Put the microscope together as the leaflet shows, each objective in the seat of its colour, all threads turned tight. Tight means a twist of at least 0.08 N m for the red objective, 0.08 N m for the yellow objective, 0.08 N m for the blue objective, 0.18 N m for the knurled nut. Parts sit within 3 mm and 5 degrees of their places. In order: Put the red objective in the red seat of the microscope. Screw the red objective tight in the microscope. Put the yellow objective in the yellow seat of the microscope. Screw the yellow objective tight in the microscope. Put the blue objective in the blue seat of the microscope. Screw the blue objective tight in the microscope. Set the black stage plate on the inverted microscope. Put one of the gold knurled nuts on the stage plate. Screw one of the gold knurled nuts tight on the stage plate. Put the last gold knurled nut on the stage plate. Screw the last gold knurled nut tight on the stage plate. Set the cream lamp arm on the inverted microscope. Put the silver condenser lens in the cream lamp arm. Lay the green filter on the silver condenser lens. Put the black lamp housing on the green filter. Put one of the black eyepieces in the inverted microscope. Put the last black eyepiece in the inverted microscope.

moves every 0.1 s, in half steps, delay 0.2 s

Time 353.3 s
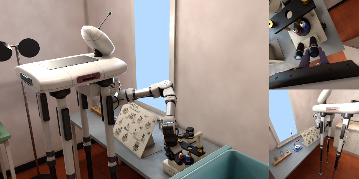C520 R549722577520595526544515411029e544643649

R504508504
R504504504
hold
hold
R501502501500500500514
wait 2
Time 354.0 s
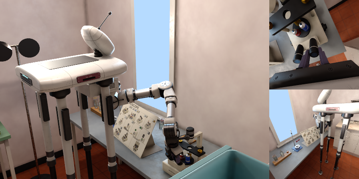C520 R550724578520595525544515411029e544644650

hold
hold
hold
R497496497
R496490496
R491478492
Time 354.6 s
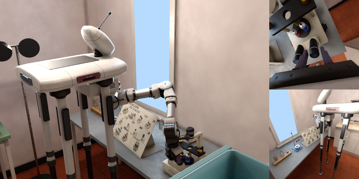C520 R550724578520595526544515411043e544644650

R487462487
R494442486
R510424490
R531410500
R554400508
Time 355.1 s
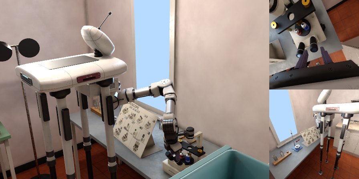C520 R550711575520595525543515411043e543638649

R570394515
R578394517
R574404519
R565418516
R548440513501500499500
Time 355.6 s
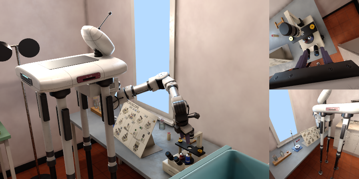C520 R565688579519595525543515411043e539628653

R530464507
R514484505
R504494501
hold
hold
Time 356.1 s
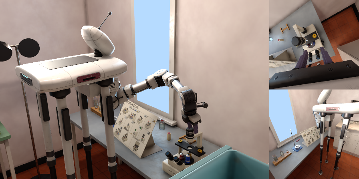C520 R572679581520595526544515411043e538625653

hold
hold
hold
hold
hold
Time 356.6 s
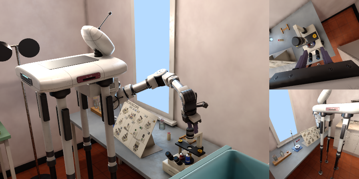C520 R572679580520594526544515411043e538625653

hold
hold
hold
